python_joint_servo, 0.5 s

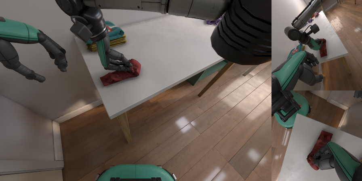R joints 127 -4 -99 67 98 -103 -33, 538 27 843, 17 -81 -56, -11 55 -83, 0, tips 14 40 125, 22 52 126, 3 51 125, -13 47 122, -28 49 109. L joints 56 76 -2 135 100 -85 10, 431 216 917, 0 -1 -100, -74 67 -1, 37, tips 15 -21 125, 21 -72 125, 4 -73 125, -12 -73 122, -28 -75 109. Torso joints 81. Base. Head 0 32. Camera 245 0 1087, 59 0 -80, 0 -100 0
right.servo_j([2.223, -0.078, -1.721, 1.173, 1.713, -1.800, -0.569])
right.gripper.move(0.000)
right.move_thumb(0.014, 0.040, 0.125)
right.move_index(0.022, 0.052, 0.126)
right.move_middle(0.003, 0.051, 0.125)
right.move_ring(-0.013, 0.047, 0.122)
right.move_little(-0.028, 0.049, 0.109)
left.servo_j([0.984, 1.325, -0.027, 2.348, 1.742, -1.485, 0.178])
left.gripper.move(0.037)
left.move_thumb(0.015, -0.021, 0.125)
left.move_index(0.021, -0.072, 0.125)
left.move_middle(0.004, -0.073, 0.125)
left.move_ring(-0.012, -0.073, 0.122)
left.move_little(-0.028, -0.075, 0.109)
torso.move(0.081)
base.move(0.000, 0.000, 0.000)
head.move(-0.001, 0.559)

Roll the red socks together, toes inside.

right.servo_j([2.219, -0.090, -1.718, 1.177, 1.700, -1.790, -0.605])
right.move_thumb(0.020, 0.077, 0.105)
right.move_index(0.019, 0.029, 0.115)
right.move_middle(0.005, 0.042, 0.120)
right.move_little(-0.028, 0.050, 0.109)
left.move_thumb(0.015, -0.020, 0.124)
left.move_ring(-0.012, -0.072, 0.122)
